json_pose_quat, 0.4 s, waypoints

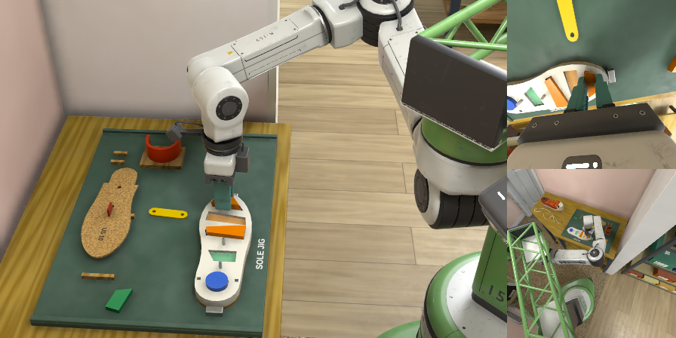R 458 -385 49, 1 0 -100, -77 -64 0, 19. Base. Camera 1080 375 939, -52 -57 -64, -73 68 -1
{"arm": {"position": [0.458, -0.385, 0.049], "rotation": [0.000, 0.904, -0.427, 0.004], "gripper": 0.019}, "base": [0.000, 0.000, 0.000]}

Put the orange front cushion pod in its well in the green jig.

{"arm": {"position": [0.456, -0.383, 0.046], "rotation": [0.001, 0.904, -0.427, 0.005], "gripper": 0.018}}
